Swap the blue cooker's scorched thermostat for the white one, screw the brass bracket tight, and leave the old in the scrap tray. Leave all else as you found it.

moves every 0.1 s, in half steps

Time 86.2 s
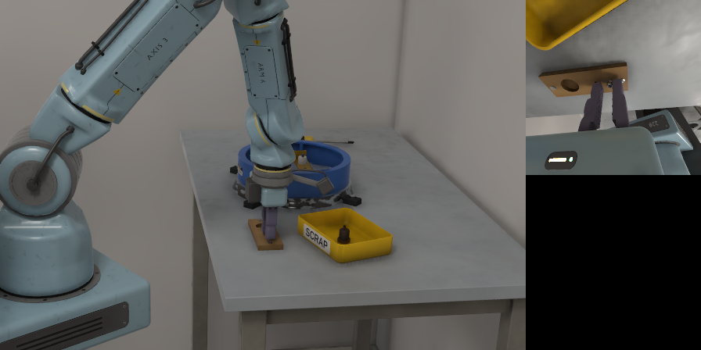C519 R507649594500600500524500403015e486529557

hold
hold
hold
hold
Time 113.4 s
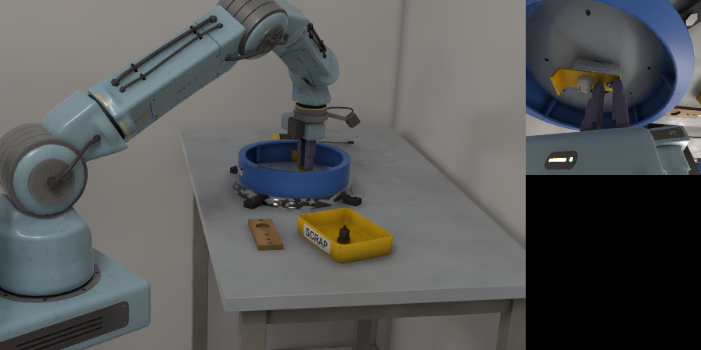C519 R526640664500600501552501414013e496557596

hold
R500500500500502500487
hold
hold
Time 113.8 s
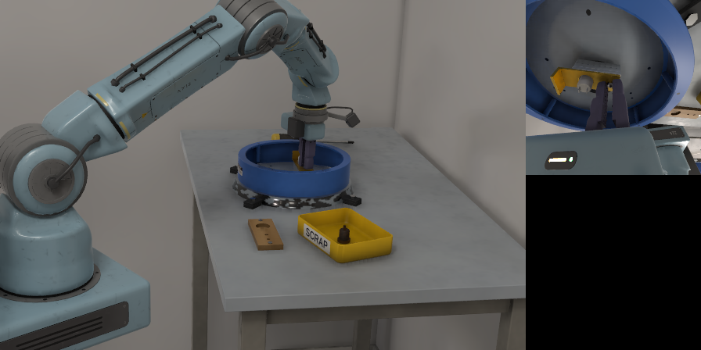C519 R526640664500600501551501414008e496557596

hold
hold
hold
R500500498498504500500
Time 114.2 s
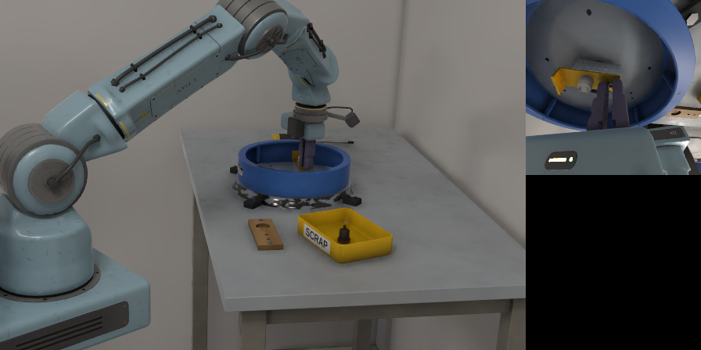C519 R526640665500600501551501414007e496557596

R500500500498520500500
R498500500498542500500
R498500502500570500500
R496500501500594500500
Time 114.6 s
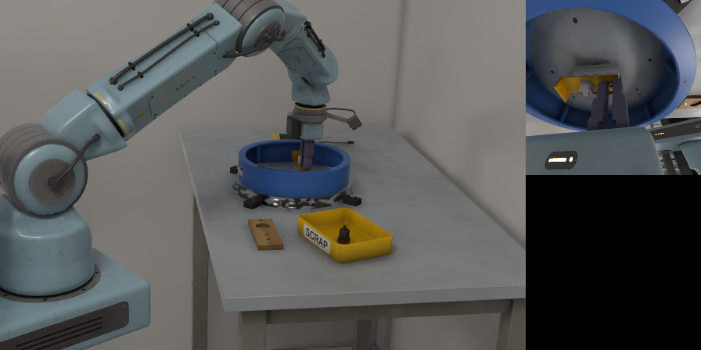C519 R526640664500600501522501403007e494556597

R496500501498604500500e486492509
R496500501498604500500
R495500503498604500500
R495500503498604500500
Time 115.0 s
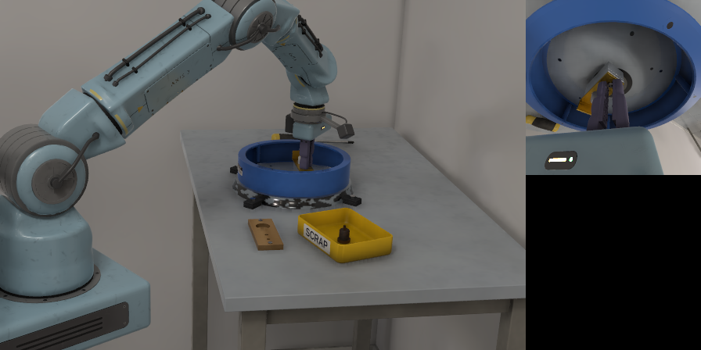C519 R525640664500600501447500415007e491554600

R497500504498606500500
R497500505498610500500
R499500506498610500500
R499500506498610500500
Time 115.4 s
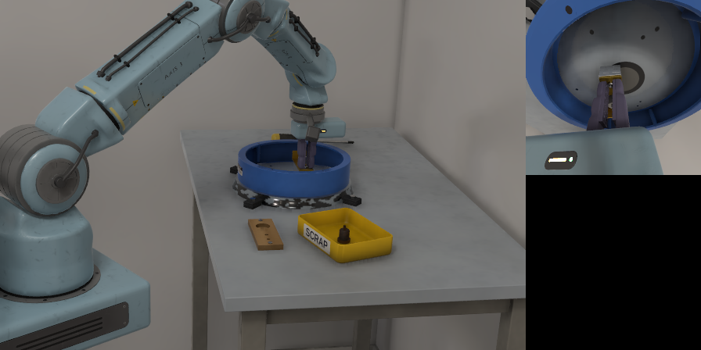C519 R525640665500600501404500471007e486553604

R499500506498610500500
R501500506498608500500
R501500504498612500500
R503500505498610500500
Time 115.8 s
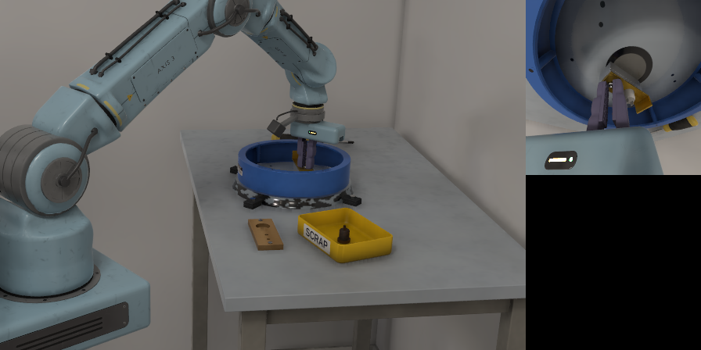C519 R525640666499600501420499560007e480552609

R503500505498610500500
R504500503498610500500
R504500503498608500500
R504500503498610500500
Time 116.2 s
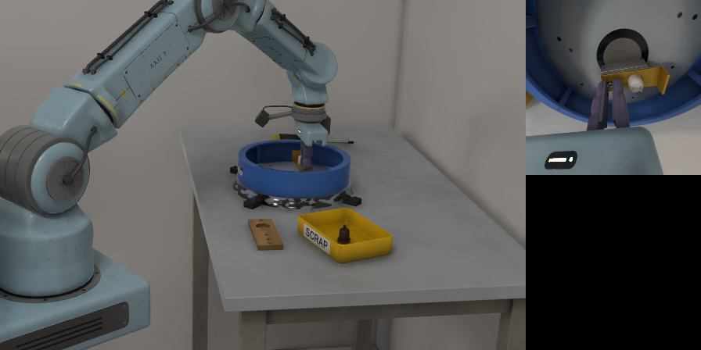C519 R525640666499600501489499599007e475553614

R504500501498612500500
R504500501498610500500
R504500499498610500500
R504500499498610498500
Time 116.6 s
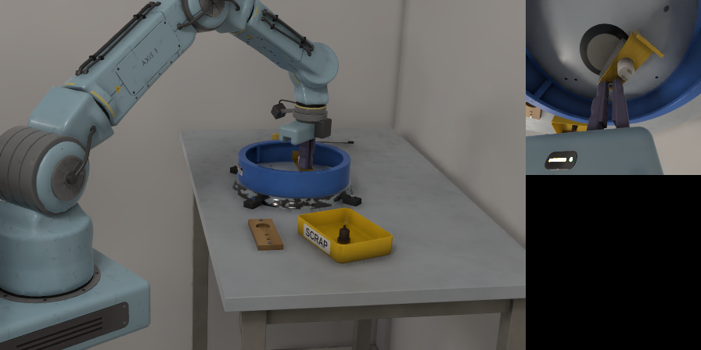C519 R526640666499600500567500575007e470555619

R502500498498610498500
R503500496500610500500
R503500496500612500500
R501500496498610500500
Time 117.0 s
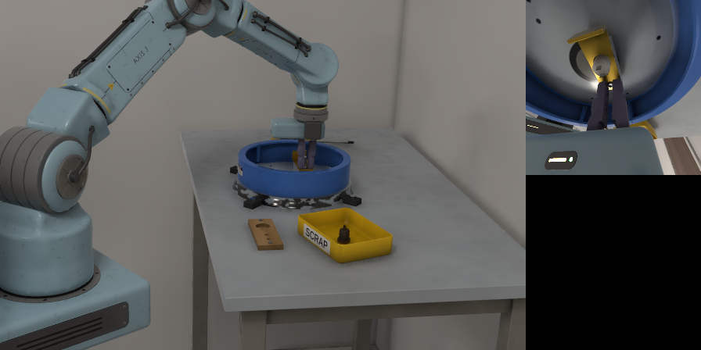C519 R526640665499600501600501500007e465557624

R500500498498602500500
R500500498498590498500
R500500498500558498500
R500500500500524498500
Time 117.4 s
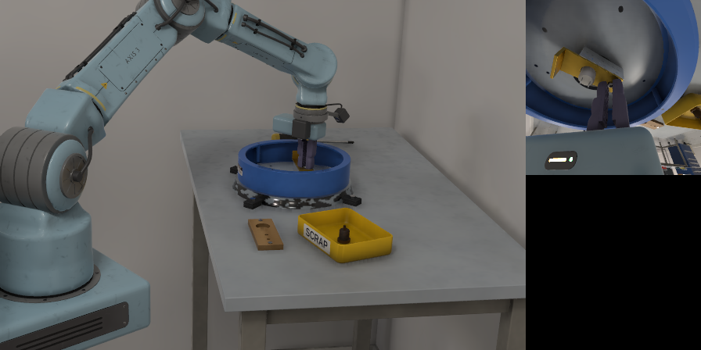C519 R526640665499600500581501441007e460560628

hold
hold
R502500500500500500540
R502500500500500500540
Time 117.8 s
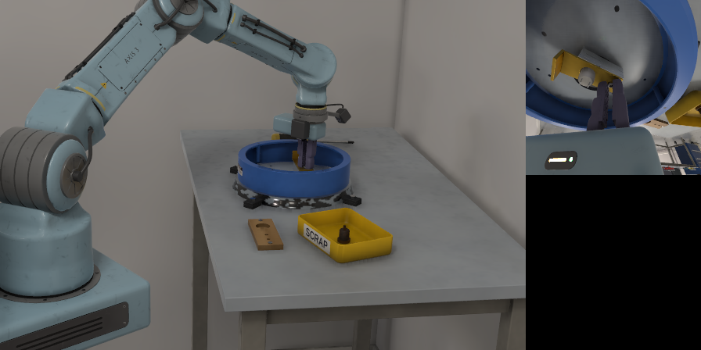C519 R526640665500600500579500439008e460560628

R500500500500500500540
R498500500500498500536
hold
hold
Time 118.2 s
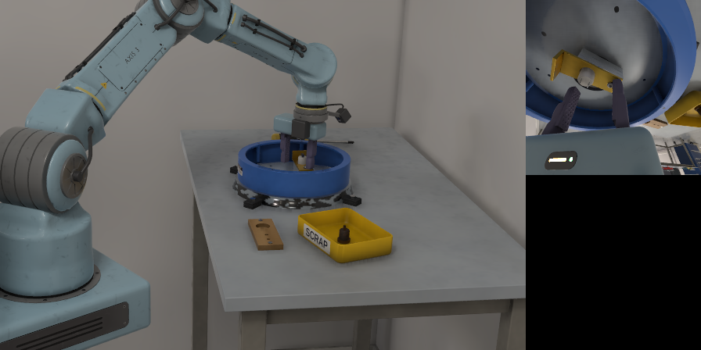C519 R526640665500600500580500440053e460560628

hold
hold
R500496500
R502484498
R502470498500498500500
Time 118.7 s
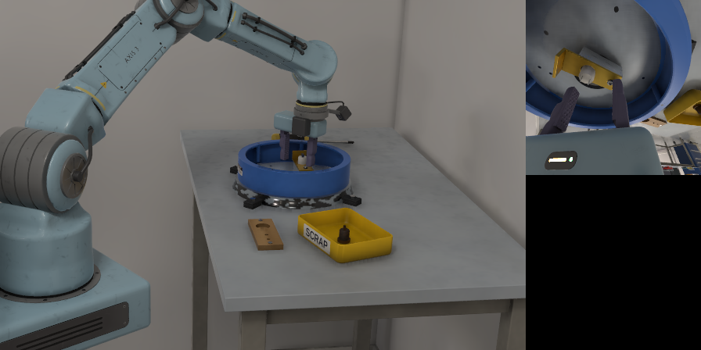C519 R526638665500600500580500440053e460559628

R502464500500490500500
R501468504500472500500
R501482506502444500500
R498492508502418500500
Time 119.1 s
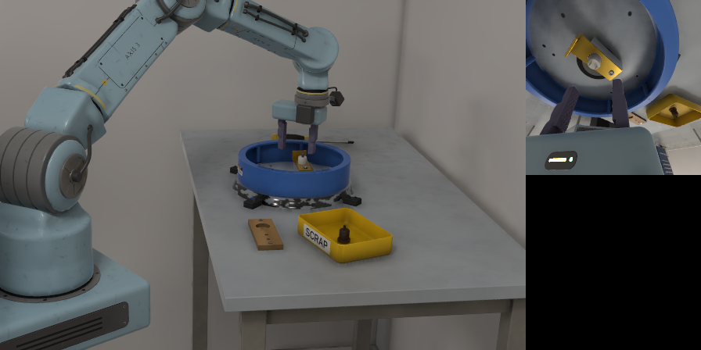C519 R527632666500600501594500467053e461556625

R498498510502404500500
R497496514504400501500
R499498514504400501500
R498498512504400501500
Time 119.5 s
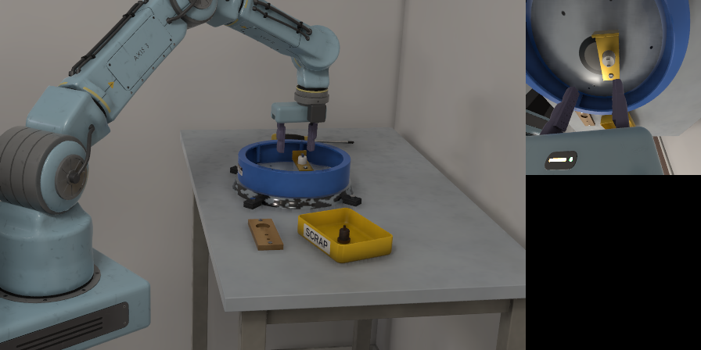C519 R526632668499600503592500540053e466553621

R497496514502398502500
R498496512502398502500
R498500512502398502500
R498498512502398502500
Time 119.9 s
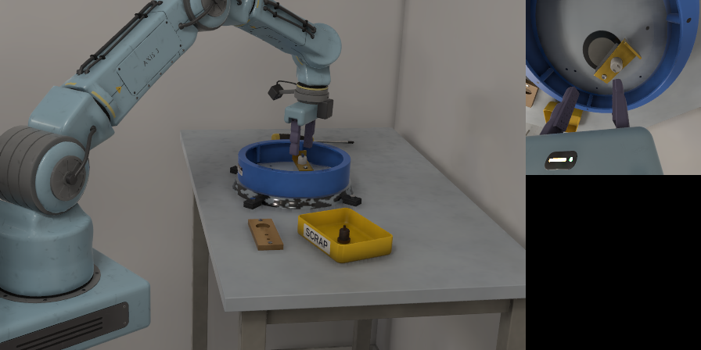C519 R526631671496600502538500592053e472554617

R498496512502398502500
R496496511502398502500
R498498512502400502500
R498498512502398502500
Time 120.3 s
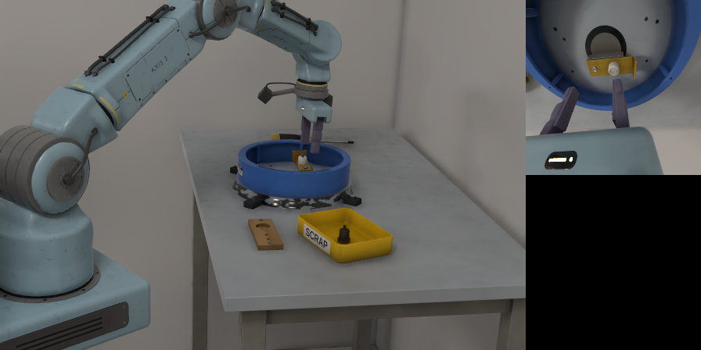C519 R525630674495600499464500593053e476556615

R498498510500398502500
R498496510500398502500
R500498512500398502500
R500498512500398502500
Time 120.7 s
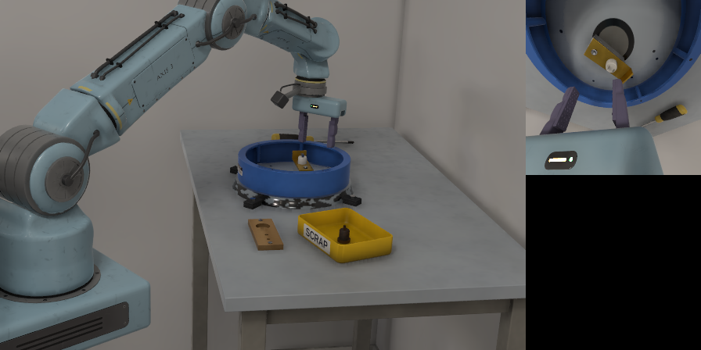C519 R525630676496600495413499549053e479559615

R498498512500400500500
R500498510500400500500
R500498510498398500500
R500500512498398500500
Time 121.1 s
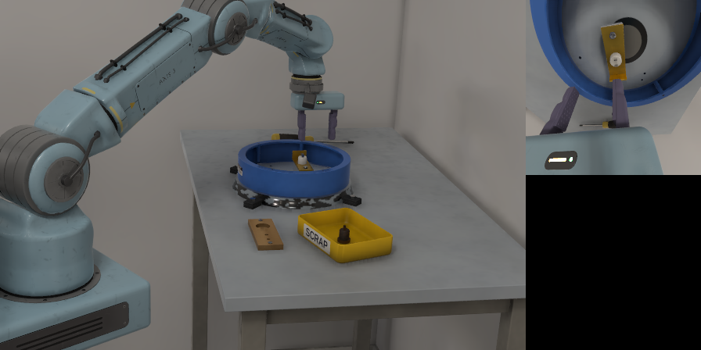C519 R525629678503600492406500467053e480561616

R497498514500398500500
R499498514500398500500
R502498513500400498500
R500500522497404493500
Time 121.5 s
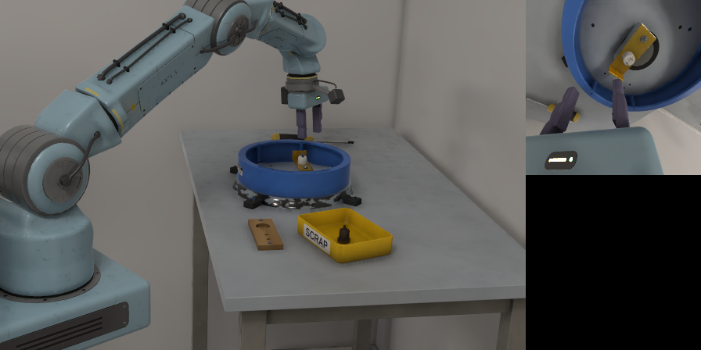C519 R525629681509599496455500411053e481561615

R499498545496414481500
R496498573494428466500
R494500593495438452500
R495500605501446445500
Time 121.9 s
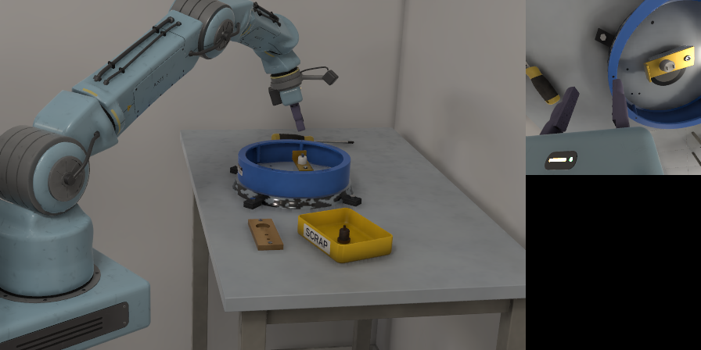C519 R524628698537593503507501400053e474564622

R494502613507448442500
R494500615513448443500
R493502617519448447500
R494510613525452448500
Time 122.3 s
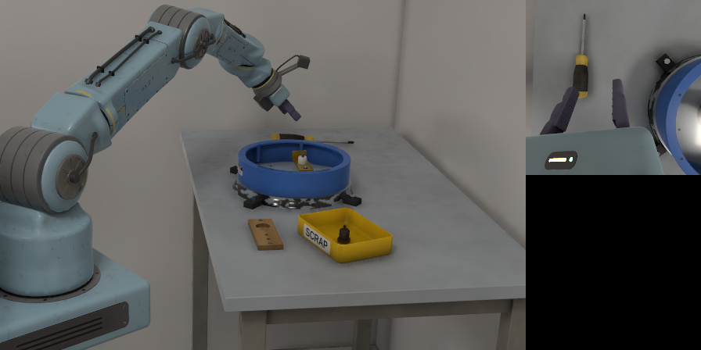C519 R522629723565569531544500410053e463571632

R493530596528460452500e467552534
R489544577526468462500
R494542552519480475500
R496528530513490486500
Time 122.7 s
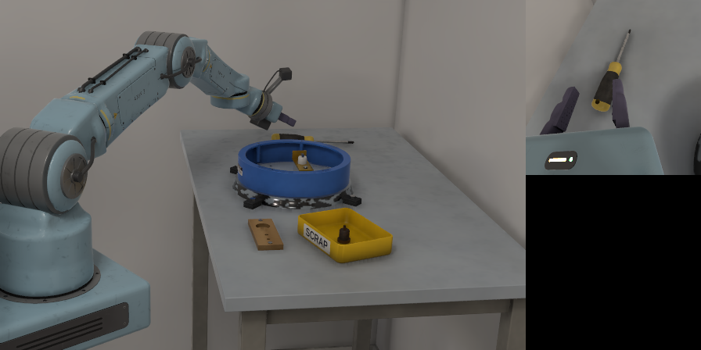C519 R520637737570546554561500421053e457583639

R500514512505496493500
hold
hold
hold
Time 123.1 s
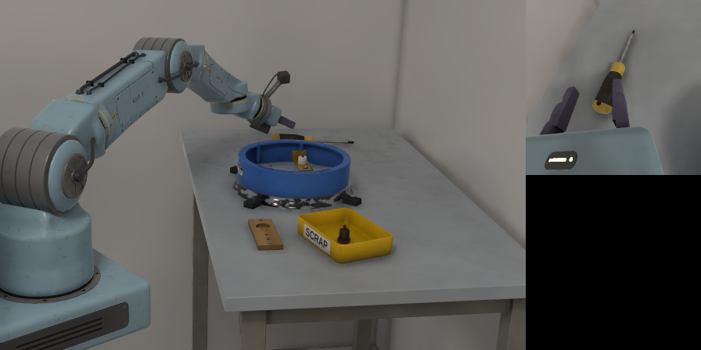C519 R520638738571544556562500421053e455586640

R500516498
R499532496500502500500
R499538496
R499532496
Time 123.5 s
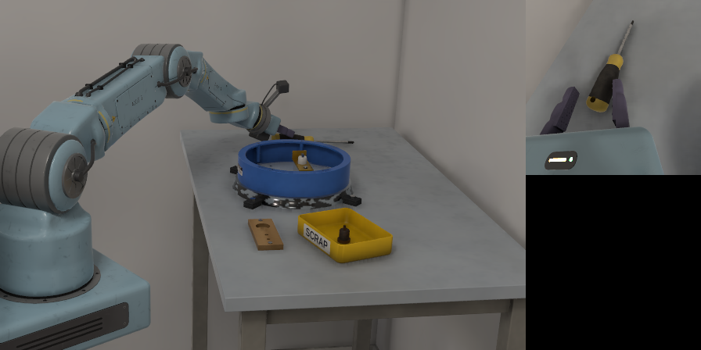C519 R520644737571544555561500421053e455589640

R501532496
R503530496
R509518487
R513506478
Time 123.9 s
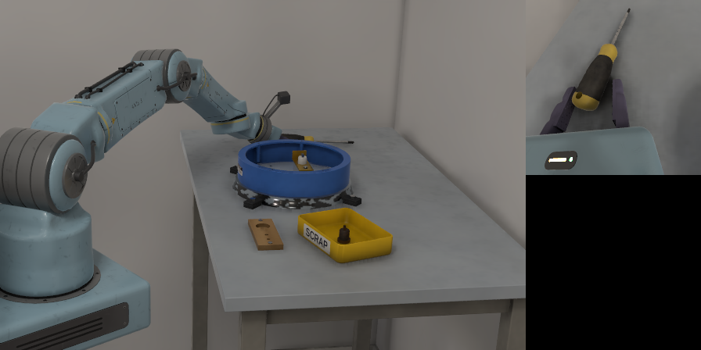C519 R521649735571544555561500421053e455592641

R515498474
R515500474
R517500475
R514500478
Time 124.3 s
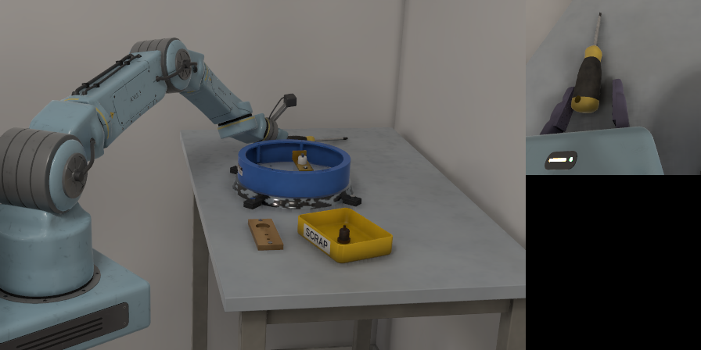C519 R525649730571544555561500421053e455587640

R509500487
hold
hold
hold
R506500511500502500500
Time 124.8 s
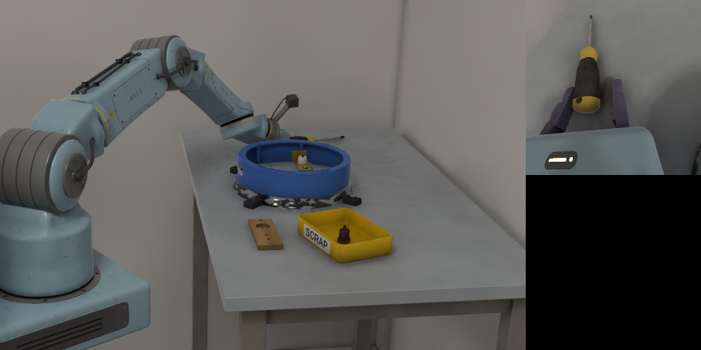C519 R525649729571544555561500421053e455586640

R510500522
R509502526
R507500524
R502502519
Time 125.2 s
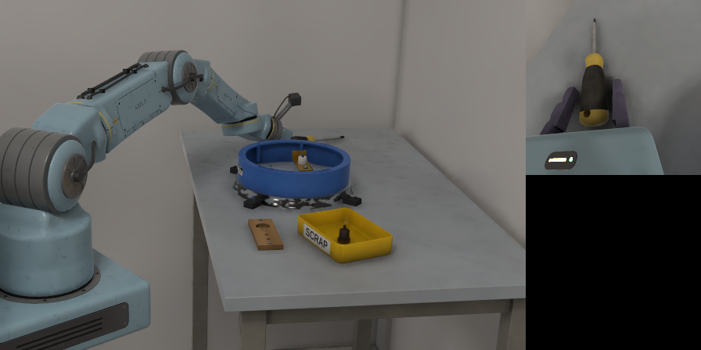C519 R527649734572544554560500420053e458593640

R500504512
R499502506
hold
hold
hold
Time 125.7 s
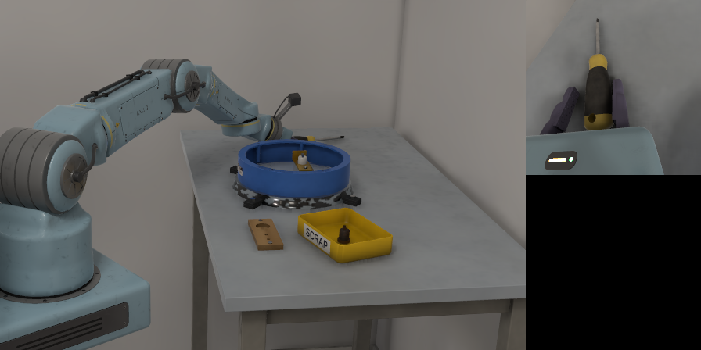C519 R527650736572544554560500420053e459596640

R498500500500500500460
R498500500500500500460
R500500500500500500460
R502500500500500500460
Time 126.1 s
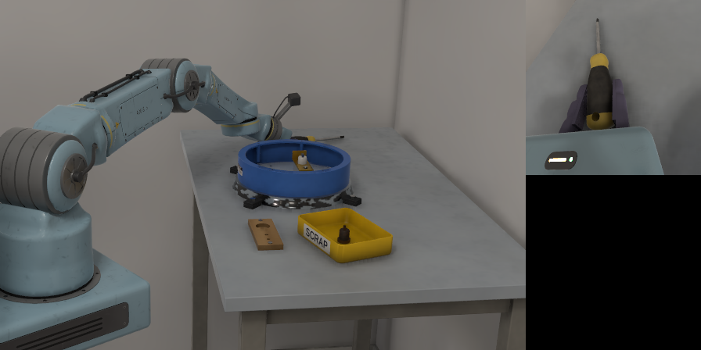C519 R527649736572544554560500420032e458595640

R500500500500500500467
R500500500
hold
hold
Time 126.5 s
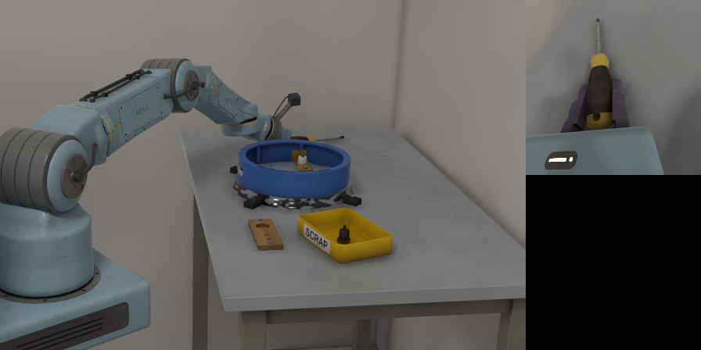C519 R527649736572544554560500420031e458596640

R500490500
R500472498
R495450495499506504500
R484434491493514513500
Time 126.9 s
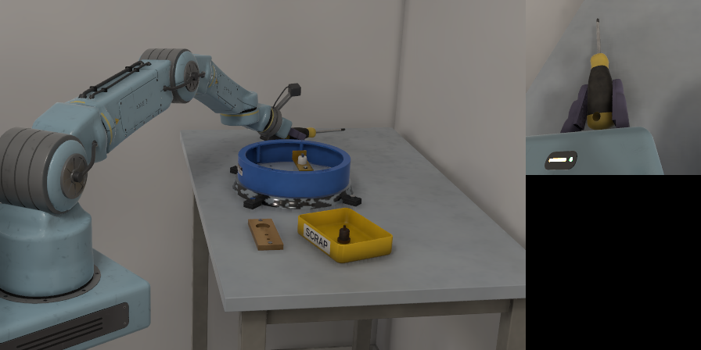C519 R526644735572545553559501419031e458591639

R473420480486520522500
R465408469482526529500
R460404455483532533500
R461408441482534537500
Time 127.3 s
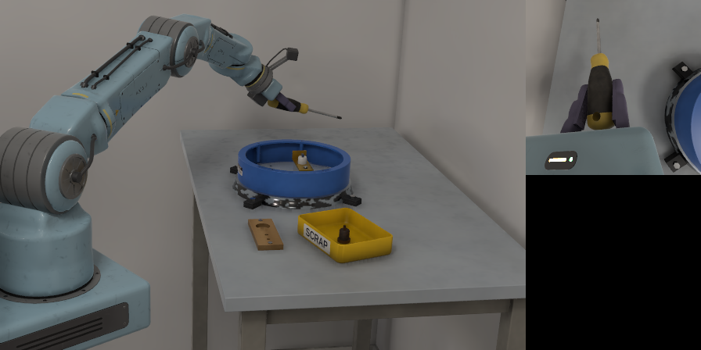C519 R518623727568567531540501408031e458577636

R465414428484532540500
R475426422486530542500
R483440421488528540500
R493452423492528541500
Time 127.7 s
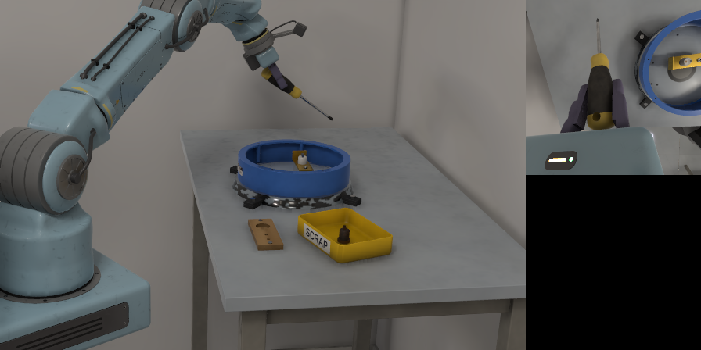C519 R514609712551585512522501402031e460563630

R497456422494528540500
R501460423494528540500
R507464424496528540500
R513468425500528541500
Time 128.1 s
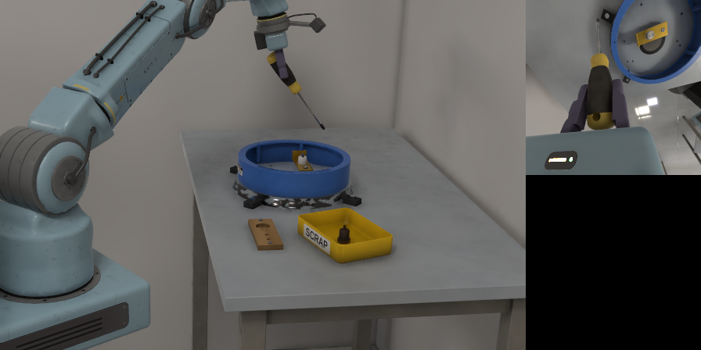C519 R514600694521598501500501400031e467556622

R519470424502526541500
R525472425502526541500
R530478429504528540500
R536484430505528538500
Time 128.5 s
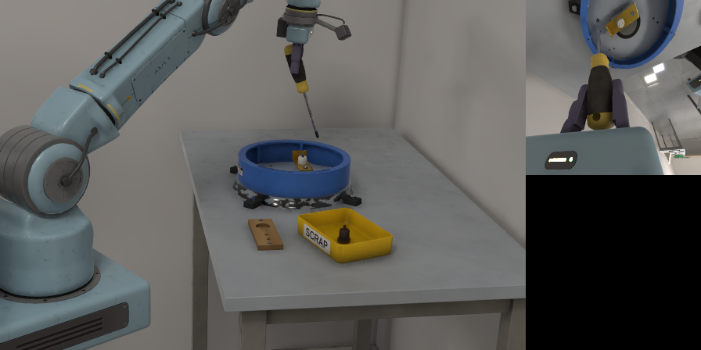C519 R518595681495600502483501401031e477552611

R542488431507526536500
R545494436509524535500
R547502436510522533500
R547512438510520531500
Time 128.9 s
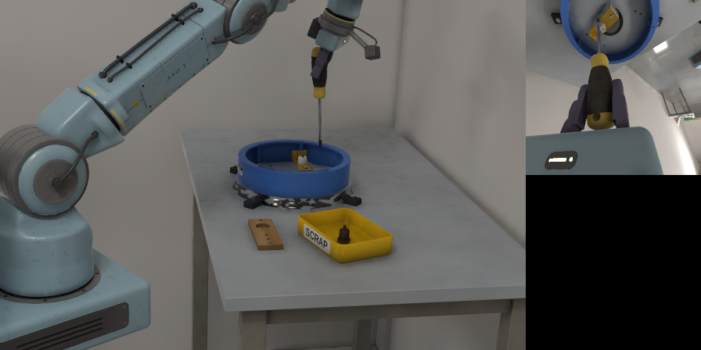C519 R529593664468594513464501407031e489553600

R543520447509518526500
R534518460508514520500
R523512476506508511500
R510506490
